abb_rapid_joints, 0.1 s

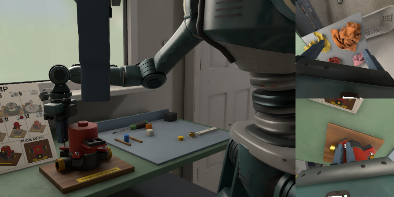R joints 32 38 -26 75 45 -94 -141, 495 -371 104, 0 0 -100, -47 -88 0, 10. L joints 102 72 -90 127 100 -97 56, 345 282 365, 0 0 -100, 0 100 0, 110. Torso joints 493. Base. Camera 333 563 393, -12 -98 -17, -99 12 0
T_ROB_R: MoveAbsJ [32.1,38.0,-26.5,75.4,45.1,-94.0,-141.1], vmax, fine, tool0;
T_ROB_R: g_MoveTo 9.7;
T_ROB_L: MoveAbsJ [102.4,72.0,-90.0,127.3,100.2,-97.0,55.9], vmax, fine, tool0;
T_ROB_L: g_MoveTo 110.0;
Set_torso [493.3];
Set_base [0.0,0.0,0.0];

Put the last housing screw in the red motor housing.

T_ROB_R: MoveAbsJ [31.8,37.8,-26.6,75.0,44.9,-93.3,-141.2], vmax, fine, tool0;
T_ROB_R: g_MoveTo 6.9;
Set_base [-0.1,-0.2,0.0];
